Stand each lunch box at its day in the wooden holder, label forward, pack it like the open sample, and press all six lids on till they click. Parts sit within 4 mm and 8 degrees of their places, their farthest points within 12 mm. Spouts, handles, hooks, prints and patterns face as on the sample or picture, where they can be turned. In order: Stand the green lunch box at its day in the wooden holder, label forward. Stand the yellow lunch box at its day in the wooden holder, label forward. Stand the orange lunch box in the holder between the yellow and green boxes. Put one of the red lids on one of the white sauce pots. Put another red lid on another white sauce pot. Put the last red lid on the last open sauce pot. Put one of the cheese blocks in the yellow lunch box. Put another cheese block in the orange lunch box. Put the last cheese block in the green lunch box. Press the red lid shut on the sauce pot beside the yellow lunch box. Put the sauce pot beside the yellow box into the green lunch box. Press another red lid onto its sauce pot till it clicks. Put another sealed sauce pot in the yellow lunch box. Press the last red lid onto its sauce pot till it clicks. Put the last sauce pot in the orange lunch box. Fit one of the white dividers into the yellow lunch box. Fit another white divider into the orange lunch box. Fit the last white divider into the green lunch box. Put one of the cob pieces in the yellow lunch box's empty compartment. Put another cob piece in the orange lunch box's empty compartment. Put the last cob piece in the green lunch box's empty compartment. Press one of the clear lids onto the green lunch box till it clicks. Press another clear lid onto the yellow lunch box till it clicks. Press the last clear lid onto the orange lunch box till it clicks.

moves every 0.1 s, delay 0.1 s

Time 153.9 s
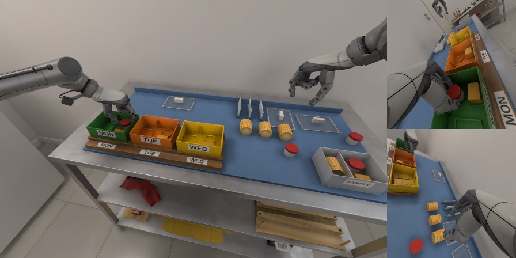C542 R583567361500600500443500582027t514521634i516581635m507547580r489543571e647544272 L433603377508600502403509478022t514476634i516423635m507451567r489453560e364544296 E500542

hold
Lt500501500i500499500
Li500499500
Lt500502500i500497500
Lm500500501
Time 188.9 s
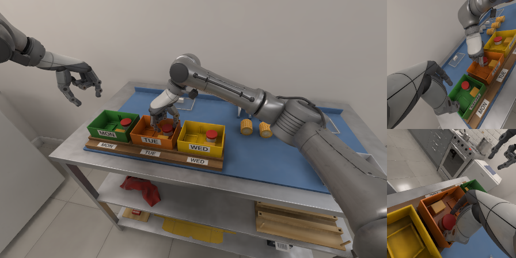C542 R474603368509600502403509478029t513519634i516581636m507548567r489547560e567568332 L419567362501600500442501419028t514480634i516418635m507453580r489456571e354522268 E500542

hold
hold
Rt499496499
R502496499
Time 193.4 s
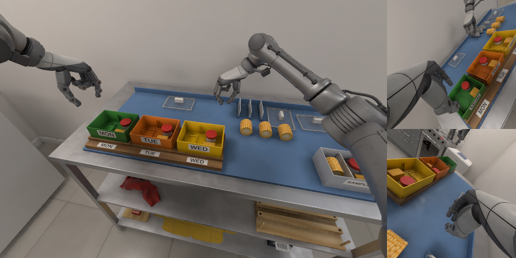C542 R535596402498600500401498511013t516537633i526568635m507566634r489543571e597563325 L418568362501600500442501419028t514480634i516418635m507453580r489456571e353522268 E500542

R530503515500504501500
R525502512500504501500
R520503510501504501500
R517503508501503500500
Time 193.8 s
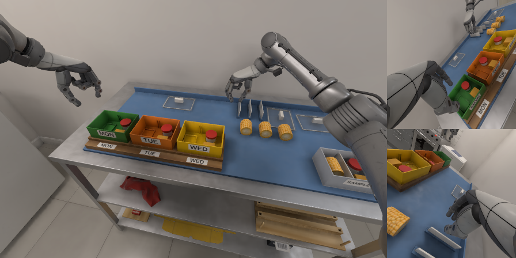C542 R548598409496600500401496517020t515532635i526569636m507569635r489543571e597562325 L418568362501600500442501419028t514480634i516418635m507453580r489456571e353522268 E500542

R513505505500502500500
R508506502
R504506501
hold
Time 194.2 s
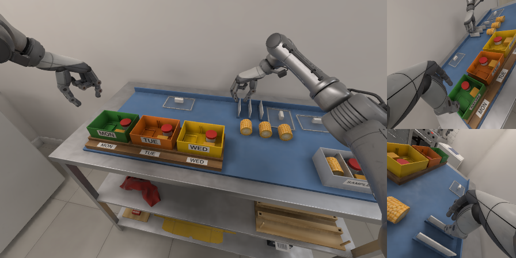C542 R553600412495600500402495520020t515532635i526569636m507569635r489543571e596562325 L418568362501600500442501419028t514480634i516418635m507453580r489456571e353522268 E500542

hold
hold
hold
R501499498
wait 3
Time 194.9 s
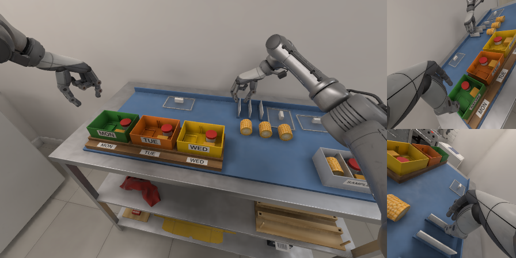C542 R554601412495600500402495520020t515532635i526569636m507569635r489543571e596562325 L418568362501600500442501419028t514480634i516418635m507453580r489456571e353522268 E500542

hold
R500505498
R500510498501501500500
R500512498
R501510498
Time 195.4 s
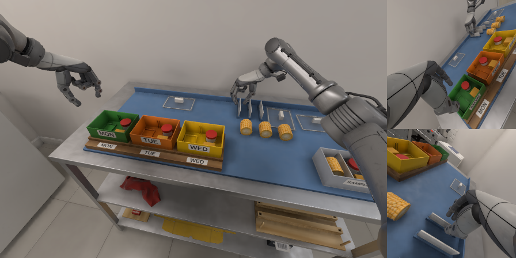C542 R554604412495600501402495520020t515532635i526569636m507569635r489543571e596564325 L418568362501600500442501419028t514480634i516418635m507453580r489456571e353522268 E500542

R501508498
R500505499
R500502499
hold
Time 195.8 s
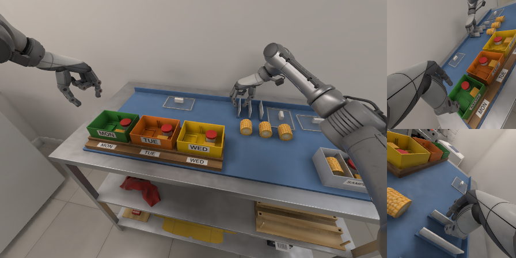C542 R554608412495600501402495521020t515532635i526569636m507569635r489543571e596566324 L418568362501600500442501419028t514480634i516418635m507453580r489456571e353522268 E500542

hold
Rt501505500i500495500m500497500
Rt501507500i500493500m500495500
Rt501507500i500493500m500495500
Rt501506500i500493500m500495500
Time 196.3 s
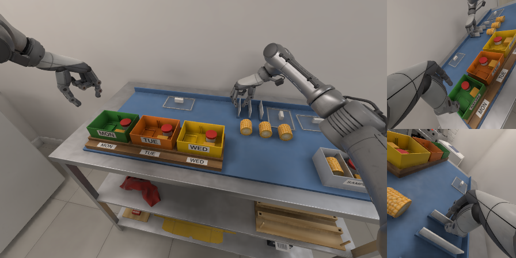C542 R554608412495600501402495521010t516537635i526564636m507565635r489543571e596566324 L418568362501600500442501419028t514480634i516418635m507453580r489456571e353522268 E500542

Rt501505500i500493500m500495500
Rt501505500i500494499m500495500
Rt500501500i500497499m500495500
Rt500503499i499496499m500499500
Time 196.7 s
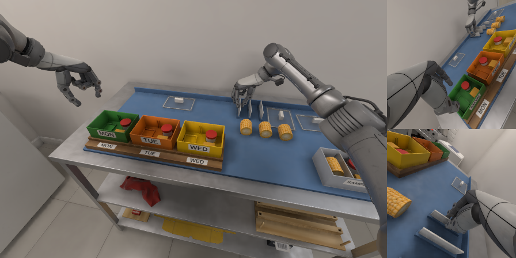C542 R554608412495600501402495521001t517542635i526558636m507559636r489543571e596566324 L418568362501600500442501419028t514480634i516418635m507453580r489456571e353522268 E500542

Rt501510497i498493498m500498498r500500499
Rt502516494i498490497m500496497r500500497
Rt502520492i497489495m500493496
R501495498t502519493r500500497
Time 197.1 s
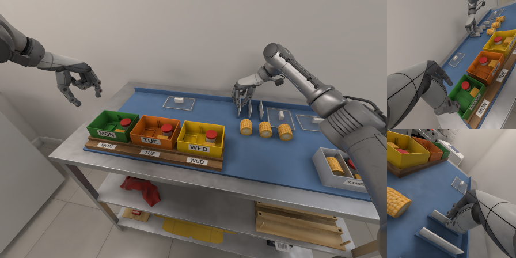C542 R554608412495600501402495521000t517543635i527557637m507558635r489544569e596566324 L418568362501600500442501419028t514480634i516418635m507453580r489456571e353522268 E500542

R501488498t502518493i496488495r500500497
R498478495t502518493m499494497r500500497
R493469490t502518493r500500497e506488499
R486468481500502501500t502518493r500501497e515492495
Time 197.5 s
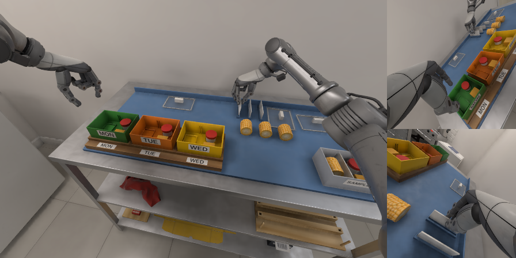C542 R553601411495600501402495521000t517543634i526557636m507558635r489544566e597564324 L418568361501600500442500419028t514480634i516418635m507453580r489456571e353522268 E500542

R476475470500505501500t502518493r500501497e523502488
R470482462500507500500t502518493r500501497e524506486
R467485460500507500500t502518493e520505487
R466487460499507501500t502518493r500501498
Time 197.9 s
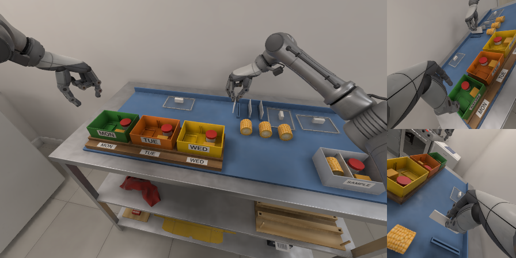C542 R542591399496600502404495528000t517543634i526557636m507558635r489545562e607563319 L418567362501600500442501419028t514480634i516418635m507453580r489456571e353522268 E500542

R466488459499506501500t502518493
R466487460499506501500t502518493r499502499
R467487460499506501500t501518493
R466487459500506501500t501518493
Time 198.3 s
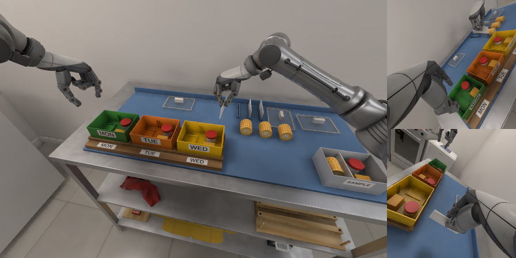C542 R527586382496600502407495538000t517543634i526557636m507558635r489547560e613564315 L418568362501600500442500419028t514480634i516418635m507453580r489456571e353522268 E500542

R466487459500507501500t501518493
R467487461499507501500t501518493i497489496
R468489462499506501500t501518493
R473496467499505501500t501518493
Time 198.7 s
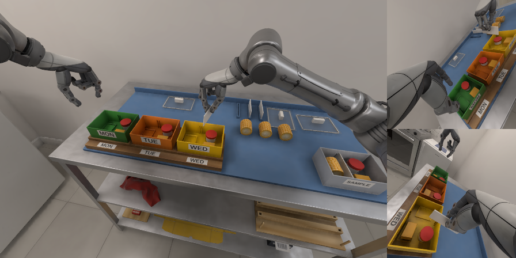C542 R512580365495600503412495547000t517543634i526557636m507558635r488547560e611563316 L418568362501600500442501419028t514480634i516418635m507453580r489456571e353522268 E500542

R480507475500504500500t501517493
R488513484500502500500t501517493
R495515492t501517493
R499511497t501517493
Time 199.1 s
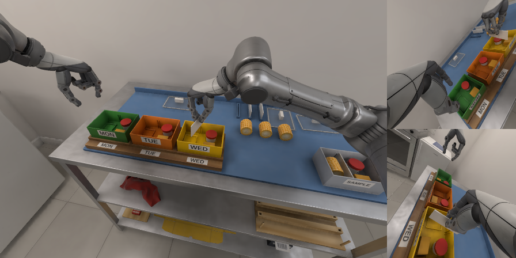C542 R504584356496600503414495551000t517543634i525557636m507558635r488547560e608565319 L418568362501600500442501419028t514480634i516418635m507453580r489456571e354522268 E500542

Rt501517494
R501500499t501517494
Rt501517494
Rt501518494
Rt501518493
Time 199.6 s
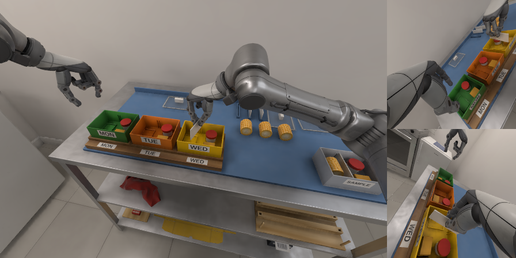C542 R504586356495600503414495551000t517543635i525557636m507558635r488547560e608568318 L418568362501600500442501419028t514480634i516418635m507453580r489456571e354522268 E500542

Rt501518493
Rt501517493
Rt501517493
R501503499499501500500t501517493
R501510500498502500500t500517494
R501511500498500500500t500517494
R501505500500496500500t500517494
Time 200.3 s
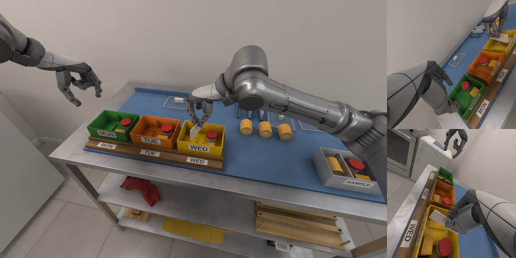C542 R504588356495600501415495552000t517543634i525557636m507558635r488547560e607569318 L418568362501600500442501419028t514480634i516418635m507453580r489456571e354522268 E500542

R501501499500492500500t500518494
R501500499500489501500t500517494m499495498
R501500499500487501500t500517493
R502500499500486500500t500517493
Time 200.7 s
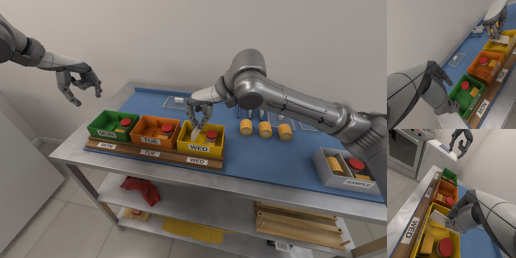C542 R504590356495600500410496543000t517543635i525557636m507558635r488547560e608569318 L418568362501600500442501419028t514480634i516418635m507453580r489456571e354522268 E500542

R501500499500487500500t500517493m500494497
R500500499500489500500t500517493
R501499499500493500500t500517493
Rt500517494
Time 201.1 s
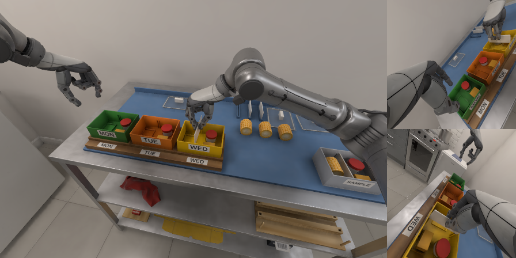C542 R504590356495600499403496525000t517543634i525557636m507558635r488547560e607568318 L418568362501600500442501419028t514480634i516418635m507453580r489456571e354522268 E500542

R501499499t500517494
Rt500517494
Rt500517494
Rt500517494i498489496
Rt500517493
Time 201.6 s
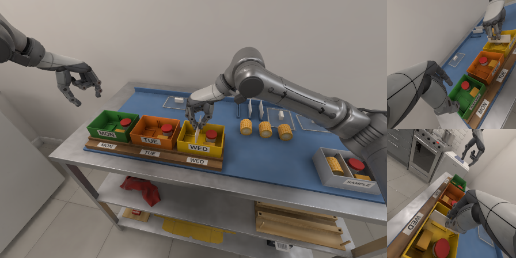C542 R504590356495600499403496523000t517543634i525557636m507558635r488547560e607568318 L418568362501600500442501419028t514480634i516418635m507453580r489456571e354522268 E500542

Rt499517493
Rt499517494
R502503499501500501500t499517494
R502509498t499517493
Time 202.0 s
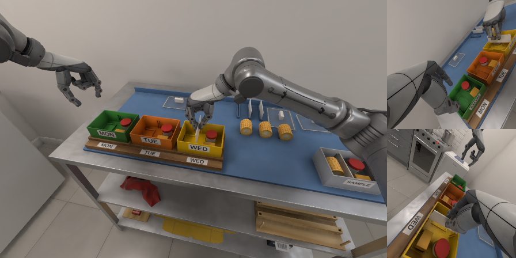C542 R504590356495600499403496523000t517543634i526557636m507558635r488547560e607568318 L418568362501600500442501419028t514480634i516418635m507453580r489456571e354522268 E500542

R502515498501500501500t500517493
R501517498t499517493
R501520498t499517494
R501520499t499517494
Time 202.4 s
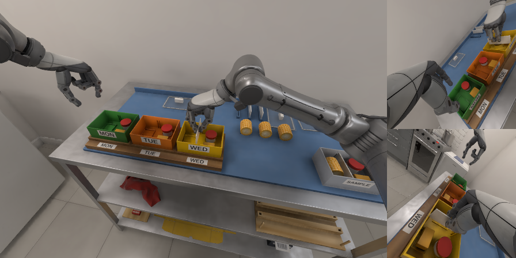C542 R504595356494600501403494523000t517544634i526557636m507558635r488547560e608572317 L418568362501600500442501419028t514480634i516418635m507453580r489456571e353522268 E500542

R501517499t499517494
R501513499t499517494
R501510499t499517494
Rt499517494
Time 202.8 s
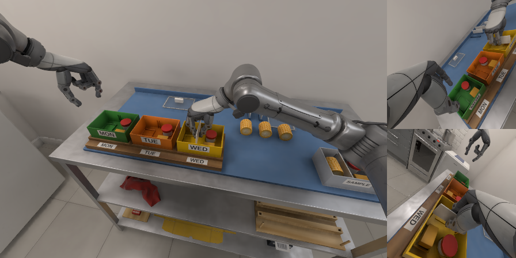C542 R504600356494600501403494523000t517543634i526557636m507558635r488547560e608575316 L418568362501600500442501419028t514480634i516418635m507453580r489456571e354522269 E500542

Rt499517494
Rt499517494
Rt499517494
Rt499517494
Rt499517494
Rt499517494
Rt499517494m499495498
R501500499t499517494
R501492499t499517494
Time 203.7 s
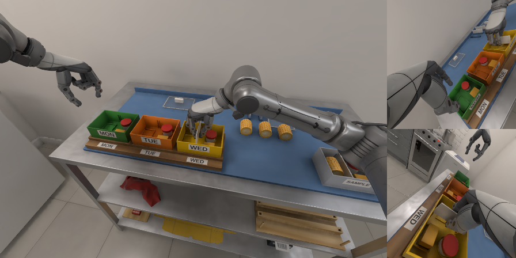C542 R504601356494600501403494523000t517543634i526557636m507558635r488547560e608575316 L418568362501600500442501419028t514480634i516418635m507453580r489456571e354522269 E500542

R501481499t499517494
R501467498t499517494
R501467497500504500500t499517494
R500478498500510500500t499517494
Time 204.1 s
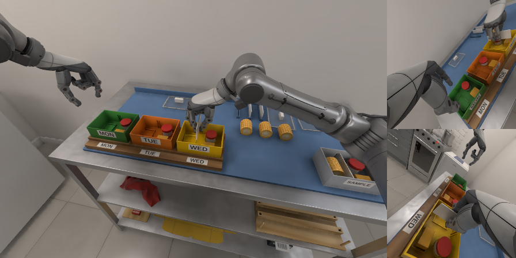C542 R504591356494600501403494523000t517543635i526557636m506559635r488547560e608571317 L418567362501600500442501419028t514480634i516418635m507453580r489456571e354522268 E500542

R500489499500513500500t499517494
R501494499500514501500t499517494
R501496499500513501500t499517494
R501498499500511500500t499517493
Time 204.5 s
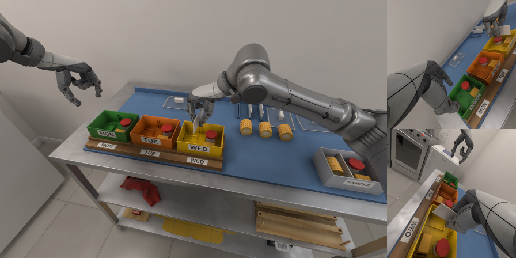C542 R504586356494600502409494542000t517543635i526557636m506559635r488547560e608567318 L418568362501600500442501419028t514480634i516418635m507453580r489456571e354522268 E500542

R501499499500509500500t499517493
R501499499500507500500t499517493
Rt499517494
R501499498501501500500t499517494
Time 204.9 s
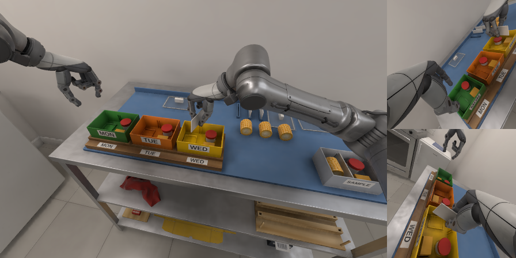C542 R504586356494600502415494552000t517543634i526557636m506559635r488547560e608568318 L418568362501600500442501419028t514480634i516418635m507453580r489456571e354522268 E500542

Rt499517494
Rt499517494
Rt499517494
Rt499517494
Rt499517494
Rt499517494
Rt499517493
R500502499501501499500t499517493
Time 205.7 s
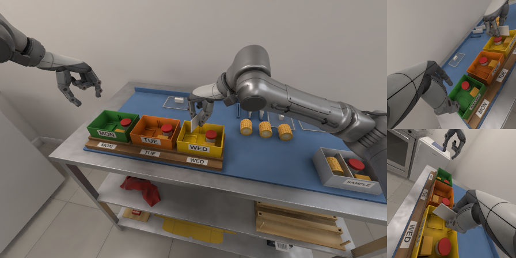C542 R504586356494600503415493553000t517543635i526557636m506559635r488547560e608568318 L418568362501600500442501419028t514480634i516418635m507453580r489456571e354522268 E500542

R500507499502501498500t499517493
R500513499504501497500t499517494
R500517498505502497500t498517494
R500518498505502497500t498517494
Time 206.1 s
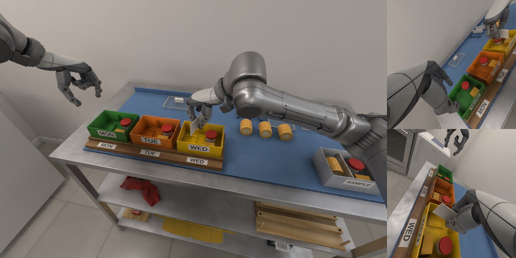C542 R504591356498600507416494554000t517543634i526557636m506559635r488547560e608570318 L418568362501600500442501419028t514480634i516418635m507453580r489456571e354522268 E500542

R500517499t498517494
R500512499501499500500t498517494
R501505499500495500500t498517494
R502501499500492500500t498517494
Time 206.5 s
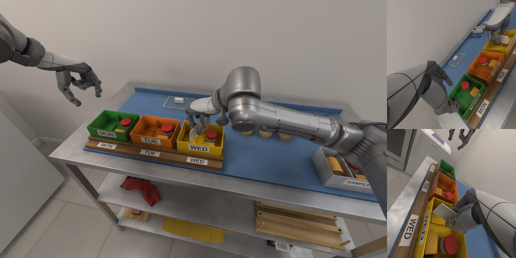C542 R503597356499599510416494553000t517543635i526557636m506559635r488547560e607574317 L418568362501600500442501419028t514480634i516418635m507453580r489456571e354522268 E500542

R501500499500489500500t498517493
R501500499500487500500t498517493
R501499499500486501500t498517494
R501499499500487501500t498516494
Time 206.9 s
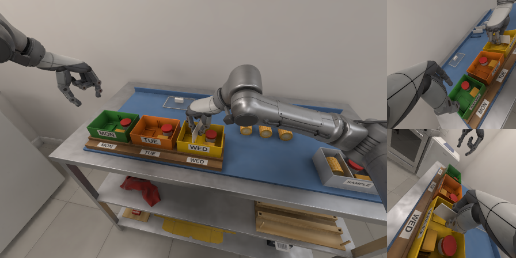C542 R504597356498599510408494538000t517543634i526557636m506559635r488547560e608573316 L418568362501600500442501419028t514480634i516418635m507453580r489456571e354522268 E500542

R501499499500490500500t498516494
R501499499500493500500t498517494
Rt498517494
Rt498517494
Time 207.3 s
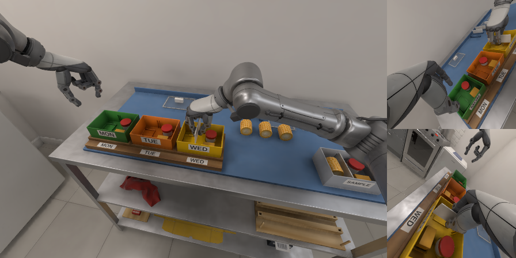C542 R503597356496599509403494525000t517543635i526557636m506559635r488547560e609571316 L418568362501600500442501419028t514480634i516418635m507453580r489456571e354522268 E500542

Rt498517494
Rt498517494
Rt498516494
Rt498516493
Rt498517493
Rt498516494
R501501499t498516494
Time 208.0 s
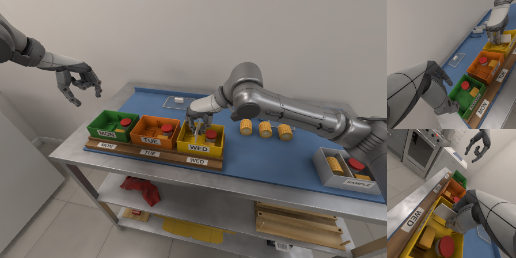C542 R503597356496599509403494525000t517543634i526557636m506559635r488547560e609571316 L418568362501600500442501419028t514480634i516418635m507453580r489456571e354522268 E500542

R501503499t498516494
R501504499t498516494
R501505499t498516494
R501505499t498516494
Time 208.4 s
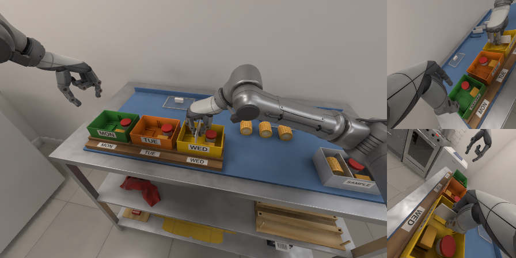C542 R504599356496599509403494525000t517543634i526557636m506559635r488547560e609572316 L418568362501600500442501419028t514480634i516418635m507453580r489456571e354522268 E500542

R501505499t498516494
R500505499t498516494
R500505499t498516494
R501505499t498516494
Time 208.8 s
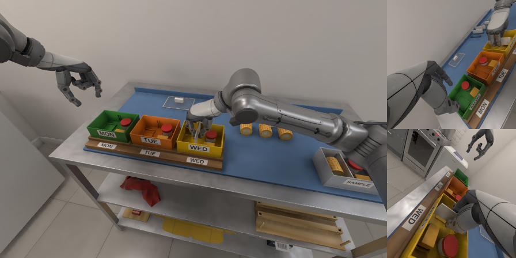C542 R503602356496599509403494525000t517543634i526557636m506559635r488547560e609574315 L418568362501600500442501419028t514480634i516418635m507453580r489456571e354522268 E500542

R501505499t497516494
R501504499t497516494
R501504499t497516494
R501505499t497516494i497489495
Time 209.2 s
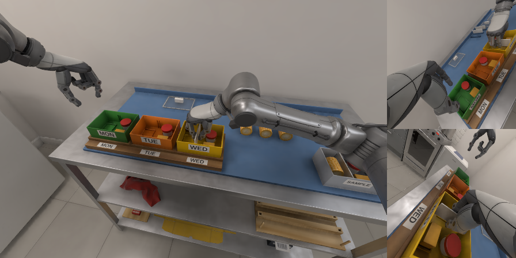C542 R503604356496599509403494525000t517543634i526557636m506559635r488547560e609575315 L418568362501600500442501419028t514480634i516418635m507453580r489456571e354522268 E500542

R501505499t497516494
R501505499t497516494i497489496
R501505499t497516494
R501503499t497516494
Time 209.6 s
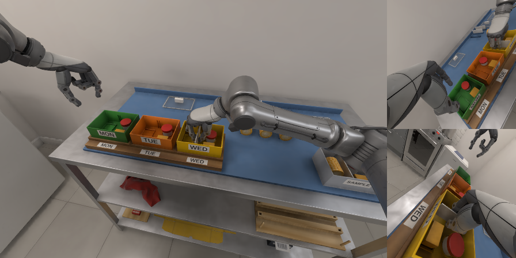C542 R503606356496599509403494525000t517543634i527556636m506558635r488547560e609577314 L418568362501600500442501419028t514480634i516418635m507453580r489456571e354522268 E500542

R501499499t497517494i497490496
Rt497517494
Rt497517494
Rt497517494
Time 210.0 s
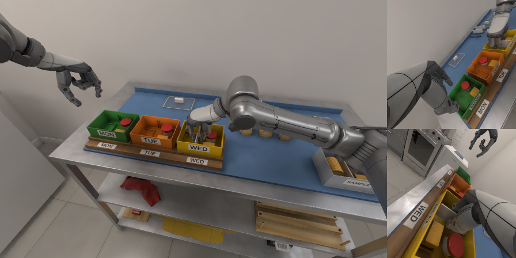C542 R503606356496600509403494525000t517543635i527556636m506558635r488547560e609577314 L418568362501600500442500419028t514480634i516418635m507453580r489456571e354522268 E500542

Rt497517494
Rt497517494
Rt498509497i498495498m500498499
Rt500500499i500500501m500499500
Rt500499500m500501500
